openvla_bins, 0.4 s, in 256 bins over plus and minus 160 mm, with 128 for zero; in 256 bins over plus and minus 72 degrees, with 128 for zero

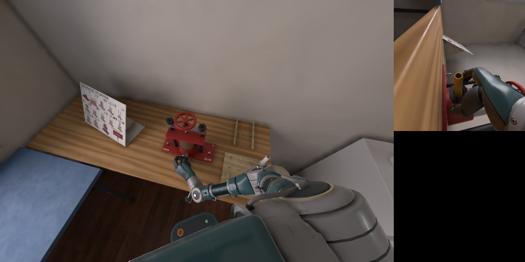R -81 181 842, -2 -46 89, -85 -45 -25, 56, tips 15 11 124, 24 82 126, 7 82 126, -10 40 64, -22 40 57. Base. Camera 838, 0 -56 -83

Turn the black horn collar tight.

127 126 128 111 180 94 150 128 128 128 128 128 128 128 128 128 128 128 129 128 127 129 128 128 128
